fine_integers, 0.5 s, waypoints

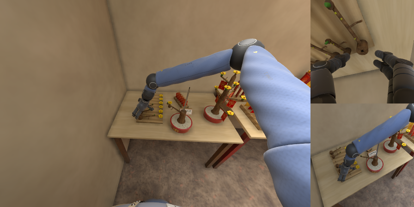R 734 164 90, 20 35 -92, -87 50 0, 69, tips 0 -46 177, 15 45 178, -15 45 178. Base. Head 3 41. Camera 141 1 719, 75 4 -66, 5 -100 0
73437,16415,8986,-13845,23970,2885,6859,0,-4635,17650,1517,4484,17808,-1517,4464,17817,0,0,0,526,7169

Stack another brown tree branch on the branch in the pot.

73551,16219,5482,-13825,23900,2843,4170,0,-3497,17663,1517,3388,17821,-1517,3268,17831,3,3,-2,524,7169
